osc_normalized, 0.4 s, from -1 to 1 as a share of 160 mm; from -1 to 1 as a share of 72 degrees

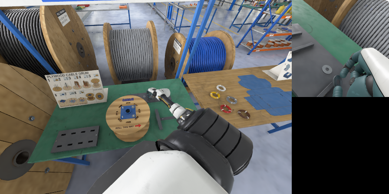R 489 -471 805, 26 16 -95, 96 -17 23, 9, tips 18 29 107, 18 62 108, 6 44 65, -10 41 58, -21 41 52. Base. Head -41 51. Camera 49 -56 1546, 47 -41 -78, -66 -76 0

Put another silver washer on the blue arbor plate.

[-0.129, 0.194, 0.426, -0.102, 0.065, 0.110, 0.88, -0.004, -0.008, 0.005, 0.000, 0.000, 0.000, 0.000, 0.000, 0.016, -0.001, 0.001, 0.013, -0.003, -0.001, 0.011, 0.000, 0.000, 0.000, 0.000, 0.000]
